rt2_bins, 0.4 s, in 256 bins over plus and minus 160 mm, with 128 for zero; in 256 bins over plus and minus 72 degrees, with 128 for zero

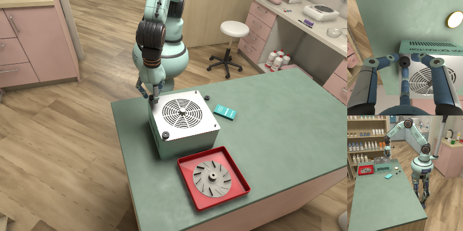R -249 -470 1007, 0 0 -100, 87 -50 0, 32, tips 0 -24 146, 21 12 146, -21 12 147. Base. Camera -414 -1051 1560, 28 62 -74, 94 -34 7

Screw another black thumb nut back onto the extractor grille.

0 128 128 128 129 128 219 212 128 132 128 125 127 128 131 126 128 128 128 128
